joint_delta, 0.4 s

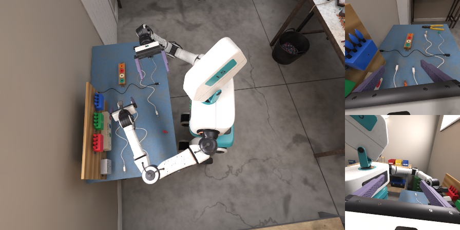R joints 63 37 -18 100 -41 88 -28, 347 -92 1171, -36 92 -15, 93 34 -10, 128. L joints 82 33 -79 94 -97 47 1, 584 -27 906, 39 -67 -63, -86 -51 0, 128. Torso joints 242. Base. Camera 199 414 1949, 4 -35 -94, -100 -9 -2

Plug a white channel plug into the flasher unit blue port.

R500500500500500500500460 L478490497461509484456460 B500500500
